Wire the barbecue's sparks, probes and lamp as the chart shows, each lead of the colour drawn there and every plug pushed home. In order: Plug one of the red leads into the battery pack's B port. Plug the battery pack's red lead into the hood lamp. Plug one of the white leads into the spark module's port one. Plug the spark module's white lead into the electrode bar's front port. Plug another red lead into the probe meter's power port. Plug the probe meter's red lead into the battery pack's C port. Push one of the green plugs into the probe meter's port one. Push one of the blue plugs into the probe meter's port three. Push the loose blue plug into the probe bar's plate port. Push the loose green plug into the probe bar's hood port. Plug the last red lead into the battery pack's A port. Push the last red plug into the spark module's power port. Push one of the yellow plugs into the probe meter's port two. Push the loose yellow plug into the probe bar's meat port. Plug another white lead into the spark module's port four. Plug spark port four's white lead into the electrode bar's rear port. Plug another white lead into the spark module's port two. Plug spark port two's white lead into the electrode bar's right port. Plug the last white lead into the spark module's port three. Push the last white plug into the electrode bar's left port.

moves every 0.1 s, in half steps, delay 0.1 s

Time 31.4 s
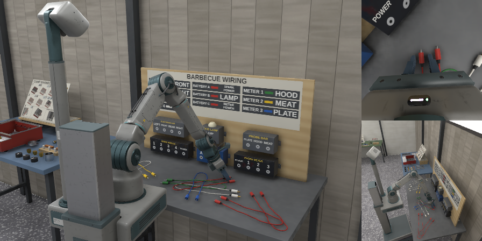C515 R557685675551585513525500403032e479564650

hold
hold
R500502503500498500500
hold
hold
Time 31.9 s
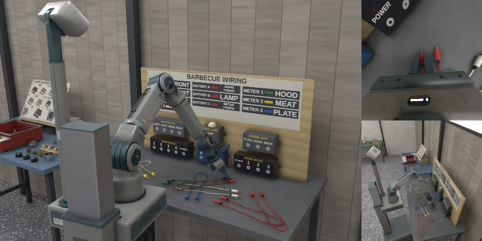C515 R557685674552585513525500403013e478564650

hold
hold
R494480500
R487454501500498500500
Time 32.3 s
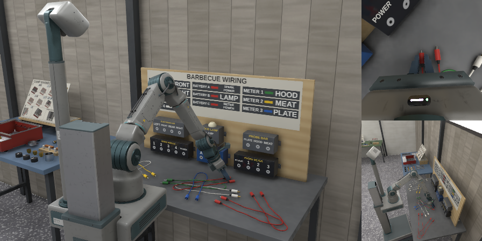C515 R557685674552585513525500403013e478564650

R477422502500492500500
R467400509500482500500
R450390522500468500500
R432396536500456500500
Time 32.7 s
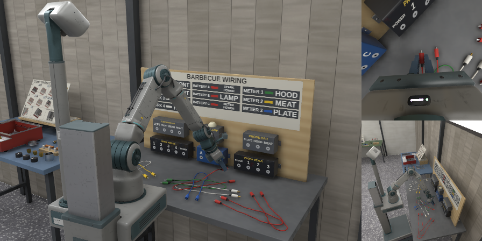C515 R553671676551585517532500405013e474552642

R412430552500450500500
R399476565500448500500
R409540564500448500500
R429584559501450501500
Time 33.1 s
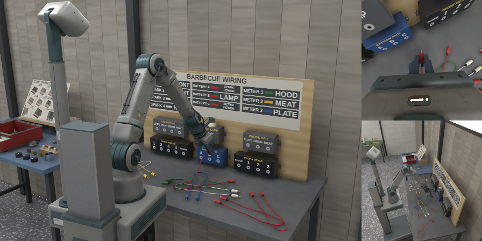C515 R535656686542585533562500421013e469539627

R464600558501458501500e542560562
R494586566501470501500e549566558
R514556561501482501500e550554536
R524526549
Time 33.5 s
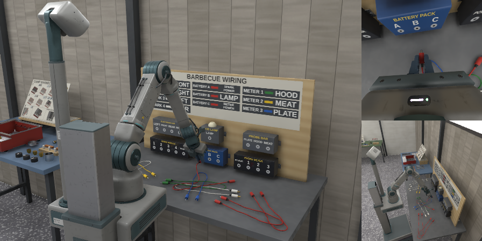C515 R526674699530585544583500444013e476550638

R522508532
R515502522
R509502513
R505500506
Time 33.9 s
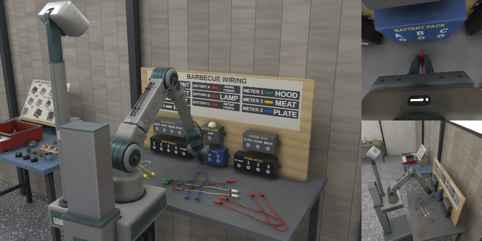C515 R530677707528585545584500446013e483555640

R503500503
hold
hold
hold
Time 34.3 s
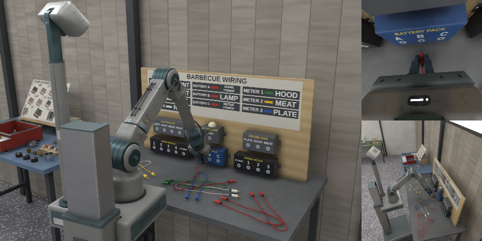C515 R531677708528585545584500446013e483556640

hold
R505500506
R514500512500498500500
R516500518
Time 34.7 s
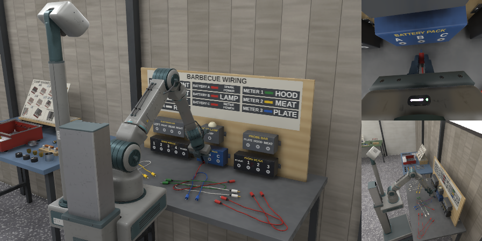C515 R531677709529585545584500446013e484556640

R516498520
R511498520
R509498516
R509500513
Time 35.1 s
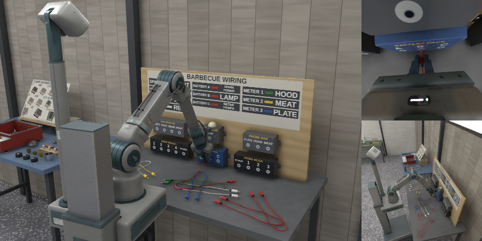C515 R534677713528585545585500447013e489558639

R511500517
R514500520
R513500523
R512500522
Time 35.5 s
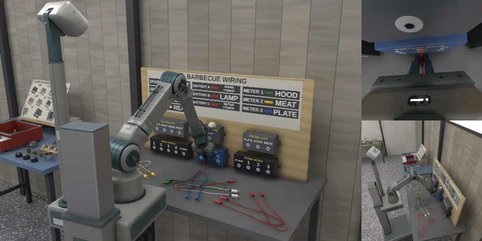C515 R536677714528585544585500447013e491560639

hold
R505500509
R501500504
hold
